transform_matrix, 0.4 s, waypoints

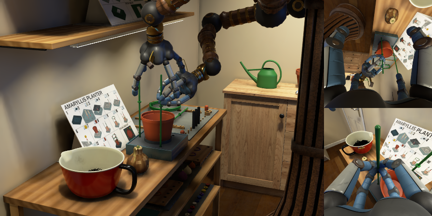R 490 390 270, 48 77 -42, 43 -63 -65, 8, tips 0 -14 178, 14 1 178, 1 14 177, -13 -1 177. L 404 561 399, 13 -37 -92, 46 85 -28, 195, tips 0 110 179, 110 0 179, 0 -110 179, -110 0 179. Base. Camera -415 1949 775, 48 -83 -29, -86 -50 0
right matrix: 0.764 0.435 0.476 0.490 -0.123 -0.626 0.770 0.390 0.633 -0.647 -0.425 0.270; gripper: 0.008; thumb: 0.000 -0.014 0.178; index: 0.014 0.001 0.178; middle: 0.001 0.014 0.177; ring: -0.013 -0.001 0.177
left matrix: -0.881 0.455 0.129 0.404 0.383 0.846 -0.373 0.561 -0.279 -0.279 -0.919 0.399; gripper: 0.195; thumb: 0.000 0.110 0.179; index: 0.110 0.000 0.179; middle: 0.000 -0.110 0.179; ring: -0.110 0.000 0.179
base: 0.000 0.000 0.000

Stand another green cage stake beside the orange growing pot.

right matrix: 0.765 0.434 0.476 0.490 -0.123 -0.627 0.770 0.391 0.632 -0.647 -0.426 0.261; gripper: 0.000; thumb: 0.002 -0.005 0.172; index: 0.001 -0.008 0.171; middle: -0.006 0.002 0.170; ring: -0.005 0.006 0.173
left matrix: -0.880 0.456 0.131 0.404 0.383 0.846 -0.372 0.561 -0.280 -0.278 -0.919 0.399; thumb: 0.000 0.109 0.179; middle: 0.000 -0.109 0.179
